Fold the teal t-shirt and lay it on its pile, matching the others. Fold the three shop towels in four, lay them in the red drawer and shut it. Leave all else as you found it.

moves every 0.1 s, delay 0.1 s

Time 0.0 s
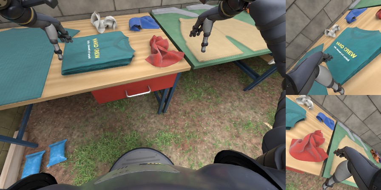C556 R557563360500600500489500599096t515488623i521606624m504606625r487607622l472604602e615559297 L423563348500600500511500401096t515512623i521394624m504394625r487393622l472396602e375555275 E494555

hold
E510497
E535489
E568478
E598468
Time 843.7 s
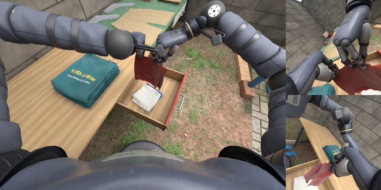C560 R517583337470595494407469482000t514536625i524549625m506552626r490542556l478542551e610565297 L497583349507595530479531407000t515464625i524450626m506450626r490458556l478458551e409530308 E500560

hold
R497506497 L498506497
R495513494 L495513494
R492520490 L492520491499500500500
R490525489500500499500 L490525489
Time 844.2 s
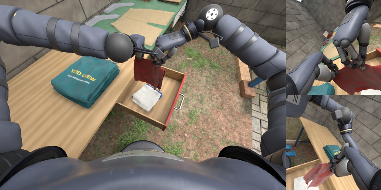C560 R515586335470595494407469482000t514536625i524549625m506552626r490542556l478542551e610567297 L496586348506595530479531407000t515464625i524450626m506450626r490458556l478458551e408531309 E500560

R490528488 L490528489e494515500
R490528488501501500500 L490529489e492515499
R490529489501501500500 L490529489499501500500e493516498
R491529489 L491529490
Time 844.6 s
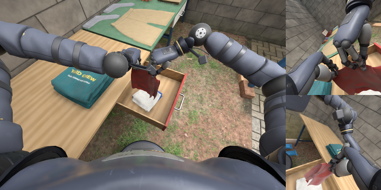C560 R511598330471595494406470482000t514536625i524549625m506552626r490542556l478542551e610572295 L492598343507595530479530407000t515464625i524450626m506450626r490458556l478458551e405538308 E500560

R491529490500500499500 L491529491499500500500
R491530491 L491530491498500501500
R491530491500499499500e496510499 L492530492e497517499
R492529491e498504500 L493530492499500500500e498516499
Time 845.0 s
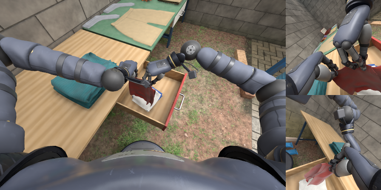C560 R507611326472596494406471482000t514536625i524549625m506552626r490542556l478542551e609578294 L488611339506596527478528407000t515464625i524450626m506450626r490458556l478458551e402547308 E500560

R493526493e496510498 L493527493499500500500
R494523494501500499500 L494523495499500500500
R496518495 L495518496499500500500
R497512497500499500500 L497512497499500501500
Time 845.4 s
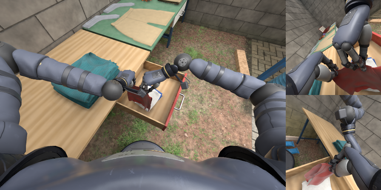C560 R504623323473596494406472481000t514536625i524549625m506552626r490542556l478542551e607582293 L485623336506596526478527406000t515464625i524450626m506450626r490458556l478458551e401554307 E500560

R499506499 L499506499
hold
hold
hold
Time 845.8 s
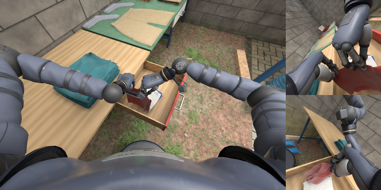C560 R503626322473596494406472480000t514536625i524549625m506552626r490542556l478542551e606584293 L484626335506597525478526406000t515464625i524450626m506450626r490458556l478458551e401556306 E500560

hold
hold
R500504500 L500504500
R500509500 L500508500499500500500
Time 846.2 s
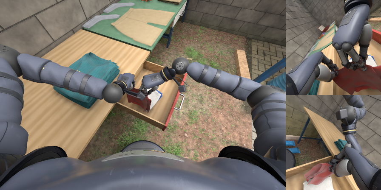C560 R503626322473596494406472480000t514536625i524549625m506552626r490542556l478542551e606584293 L484626335506597525478526406000t515464625i524450626m506450626r490458556l478458551e401556307 E500560

R500513500500500499500 L500513501
R500515501 L500515502499500500500e502506501
R500516502500499499500 L500516502498500500500e503506501
R500514502 L500514502e504506501
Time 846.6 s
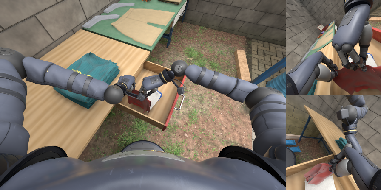C560 R503631322474596494406473480000t514536625i524549625m506552626r490542556l478542551e605586292 L484631335506597524478524406000t515464625i524450626m506450626r490458556l478458551e402559307 E500560

R501511503501499499500 L501511503498500501500
R503509504 L503509505498500501500
R506507508 L506507508498500500500
R508506511500499499500 L508506511498500500500
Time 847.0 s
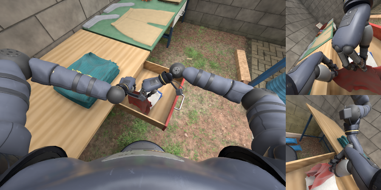C560 R504637324475597495406475478000t514536625i524549625m506552626r490542556l478542551e603588292 L485637337505598521478521405000t515464625i524450626m506450626r490458556l478458551e404560308 E500560

R509506514 L509505514498500501500
R509506514 L510506515498500501500
R509506513500499499500 L509506514498500500500
R508507511 L508506512498500500500
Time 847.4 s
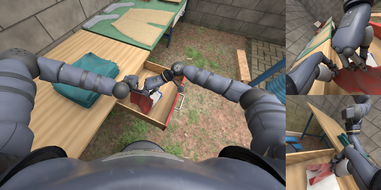C560 R508639329476597494406475477000t514536625i524549625m506552626r490542556l478542551e602589293 L489639342504598518478518404000t515464625i524450626m506450626r490458556l478458551e408561310 E500560

R507507511 L507507511498500501500e511499505
R507507510501499499500 L507507511498500501500e511499505
R506506510 L507507510498500500500e510500504
R505506508 L506506508498500500500e508501503
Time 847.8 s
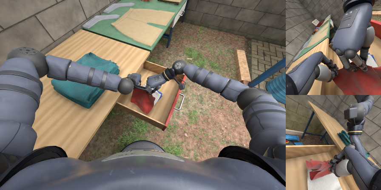C560 R511643334477597494406477476000t514536625i524549625m506552626r490542556l478542551e601589294 L492643348503599514477515404000t515464625i524450626m506450626r490458556l478458551e413562312 E500560

R504505506500500499500 L504504507
R503503504 L503503504499500500500
hold
R500500500
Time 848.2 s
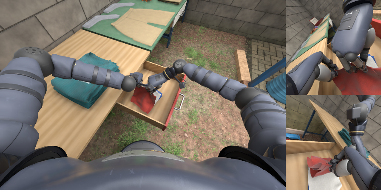C560 R513645337478597494406478475000t514536625i524549625m506552626r490542556l478542551e599590294 L494645350503599512477512403000t515464625i524450626m506450626r490458556l478458551e416562313 E500560

L500500500
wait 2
R501501501 L501501502
R503503504 L503503504499500500500
R505505507500499500500 L505505506498500501500
